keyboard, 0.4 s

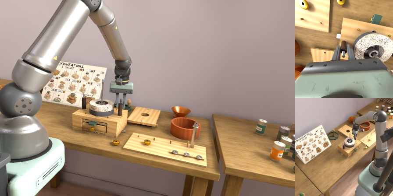R -99 363 992, 1 100 0, -100 1 -5, 20. Base. Camera 499, 3 30 95, 99 -10 0

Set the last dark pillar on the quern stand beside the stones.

> z15
